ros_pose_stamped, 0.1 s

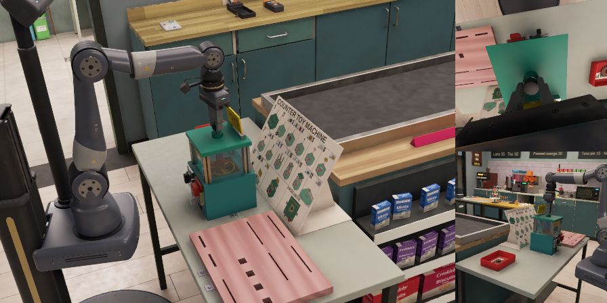R 462 73 1065, 0 0 -100, -39 92 0, 28. Base. Camera 376 -1390 1805, 7 87 -50, 99 -12 -7
pose: {position: {x: 0.4620, y: 0.0731, z: 1.0655}, orientation: {x: 0.199, y: -0.980, z: 0.001, w: 0.001}}
gripper: {position: 0.0279}
base: {forward: 0.0000, left: 0.0000, turn_left: 0.000}

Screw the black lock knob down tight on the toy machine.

pose: {position: {x: 0.4615, y: 0.0728, z: 1.0651}, orientation: {x: 0.190, y: -0.982, z: 0.001, w: 0.001}}
gripper: {position: 0.0439}
base: {forward: 0.0001, left: 0.0001, turn_left: 0.000}
